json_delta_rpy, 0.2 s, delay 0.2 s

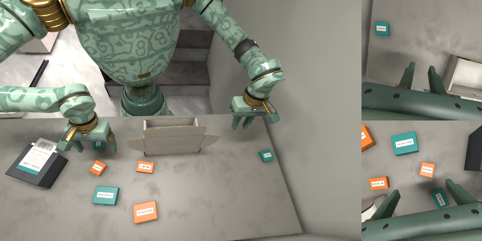R 429 -259 112, 23 -11 -97, -43 -90 0, 101. L 559 219 163, 17 -7 -98, -33 -94 1, 30. Base. Camera 710 -129 685, -41 27 -87, 42 90 8

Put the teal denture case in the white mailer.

{"right": {"position": {"x": 43.8, "y": -4.0, "z": -1.7}, "rotation": {"roll": 0.0, "pitch": -0.2, "yaw": -0.7}}}
